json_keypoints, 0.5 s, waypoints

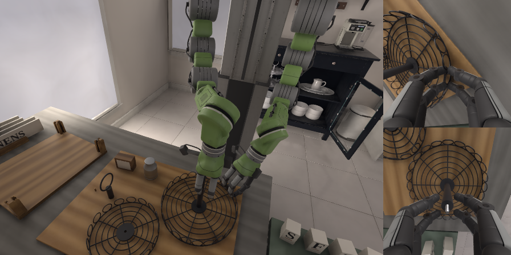R 570 21 125, 0 0 -100, -100 -8 0, 27, tips 18 -21 146, 18 21 147, -18 20 147, -18 -21 146. L 479 91 33, 30 -29 -91, -66 62 -42, 0, tips 18 7 145, 18 -6 146, -18 -6 146, -18 8 146. Base. Camera 946 89 614, -77 -26 -59, -36 93 6
{"right": {"points": [569.9, 21.6, 245.2, 593.2, 23.4, 125.2, 546.6, 19.6, 125.2], "thumb": [18.1, -21.5, 146.5], "index": [18.4, 21.2, 147.1], "middle": [-18.4, 20.3, 146.7], "ring": [-18.4, -21.0, 146.4]}, "left": {"points": [442.1, 125.2, 142.1, 472.1, 97.1, 28.9, 485.4, 84.7, 37.2], "thumb": [18.4, 7.3, 145.3], "index": [18.4, -6.5, 145.7], "middle": [-18.4, -6.3, 145.7], "ring": [-18.4, 7.9, 146.1]}, "base": [0.0, 0.0, 0.000]}

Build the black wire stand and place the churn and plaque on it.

{"right": {"points": [555.0, 11.2, 244.9, 565.4, 32.3, 124.9, 544.8, -10.2, 124.9], "index": [18.4, 20.9, 147.0], "middle": [-18.4, 19.7, 146.6], "ring": [-18.4, -20.7, 146.5]}, "left": {"points": [441.5, 125.4, 142.7, 472.1, 97.0, 29.7, 485.3, 84.6, 38.2], "thumb": [17.9, -4.7, 139.5], "index": [18.4, 19.3, 129.7], "middle": [-18.4, 19.4, 129.7], "ring": [-18.4, -10.9, 137.4]}, "base": [0.1, 0.0, 0.000]}
